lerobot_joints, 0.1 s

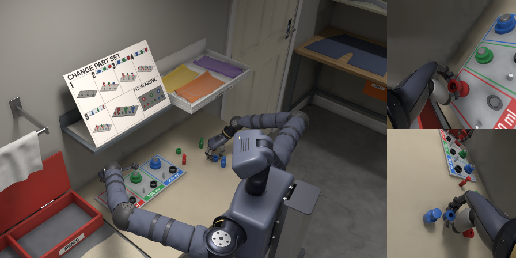R joints 43 97 -66 102 125 -42 -59, 409 -461 23, -1 0 -100, 72 70 0, 21, tips 14 26 124, 24 62 126, 5 63 125, -10 43 56, -22 42 51. L joints 94 14 -108 61 92 -41 15, 696 7 72, 0 0 -100, -81 59 0, 28, tips 15 -24 124, 24 -66 125, 7 -66 125, -10 -43 56, -22 -42 51. Torso joints 618. Base. Camera -209 986 1431, 36 -70 -62, -87 -49 4
{"right_j1.pos": 43.4, "right_j2.pos": 97.1, "right_j3.pos": -66.4, "right_j4.pos": 102.0, "right_j5.pos": 124.7, "right_j6.pos": -41.6, "right_j7.pos": -59.0, "right_grip.pos": 22, "right_thumb_x.pos": 14.4, "right_thumb_y.pos": 26.0, "right_thumb_z.pos": 124.5, "right_index_x.pos": 24.1, "right_index_y.pos": 61.5, "right_index_z.pos": 125.9, "right_middle_x.pos": 5.5, "right_middle_y.pos": 63.0, "right_middle_z.pos": 124.7, "right_ring_x.pos": -10.0, "right_ring_y.pos": 42.6, "right_ring_z.pos": 55.9, "right_little_x.pos": -21.7, "right_little_y.pos": 41.6, "right_little_z.pos": 50.6, "left_j1.pos": 93.5, "left_j2.pos": 13.8, "left_j3.pos": -107.6, "left_j4.pos": 61.5, "left_j5.pos": 92.2, "left_j6.pos": -40.5, "left_j7.pos": 14.8, "left_grip.pos": 29, "left_thumb_x.pos": 15.4, "left_thumb_y.pos": -23.5, "left_thumb_z.pos": 124.2, "left_index_x.pos": 24.4, "left_index_y.pos": -66.4, "left_index_z.pos": 125.0, "left_middle_x.pos": 6.7, "left_middle_y.pos": -66.1, "left_middle_z.pos": 125.1, "left_ring_x.pos": -9.8, "left_ring_y.pos": -43.0, "left_ring_z.pos": 55.8, "left_little_x.pos": -21.9, "left_little_y.pos": -42.1, "left_little_z.pos": 50.9, "t1.pos": 618.4, "forward.pos": 0.0, "left.pos": 0.0, "turn_left.pos": 0.0}

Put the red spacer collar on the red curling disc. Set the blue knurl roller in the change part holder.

{"right_j1.pos": 43.4, "right_j2.pos": 97.1, "right_j3.pos": -66.4, "right_j4.pos": 102.1, "right_j5.pos": 124.7, "right_j6.pos": -41.6, "right_j7.pos": -59.0, "right_grip.pos": 7, "right_thumb_x.pos": 17.5, "right_thumb_y.pos": 49.8, "right_thumb_z.pos": 117.5, "right_index_x.pos": 21.1, "right_index_y.pos": 47.6, "right_index_z.pos": 120.7, "right_middle_x.pos": 5.5, "right_middle_y.pos": 54.5, "right_middle_z.pos": 121.2, "right_ring_x.pos": -10.5, "right_ring_y.pos": 42.2, "right_ring_z.pos": 56.5, "right_little_x.pos": -21.0, "right_little_y.pos": 40.7, "right_little_z.pos": 51.2, "left_j1.pos": 93.2, "left_j2.pos": 13.8, "left_j3.pos": -107.7, "left_j4.pos": 61.4, "left_j5.pos": 92.0, "left_j6.pos": -40.3, "left_j7.pos": 14.8, "left_grip.pos": 14, "left_thumb_x.pos": 17.5, "left_thumb_y.pos": -45.7, "left_thumb_z.pos": 118.1, "left_index_x.pos": 22.8, "left_index_y.pos": -56.9, "left_index_z.pos": 122.2, "left_middle_x.pos": 6.2, "left_middle_y.pos": -54.4, "left_middle_z.pos": 120.5, "left_ring_x.pos": -9.9, "left_ring_y.pos": -43.2, "left_ring_z.pos": 55.7, "left_little_x.pos": -21.6, "left_little_y.pos": -42.1, "left_little_z.pos": 50.8, "t1.pos": 618.4, "forward.pos": 0.0, "left.pos": 0.0, "turn_left.pos": 0.0}
